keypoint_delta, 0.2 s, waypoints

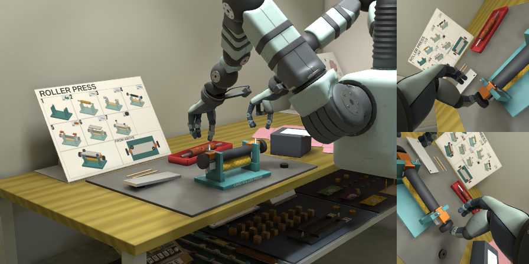R 179 338 1611, 0 100 0, -81 0 59, 36, tips 12 15 104, 20 63 105, 6 64 106, -9 34 54. L 8 339 1480, 0 100 -1, 66 -1 -75, 39, tips 13 -14 104, 20 -65 105, 5 -65 105, -8 -34 55. Base. Camera 493, 0 22 98, 100 2 0

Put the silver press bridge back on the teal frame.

R513501509510501506492501494t500500500i500500500m500500500r500500500 L484501506503500497496500503t500503500i500497500m500497500r500500501 B500500500
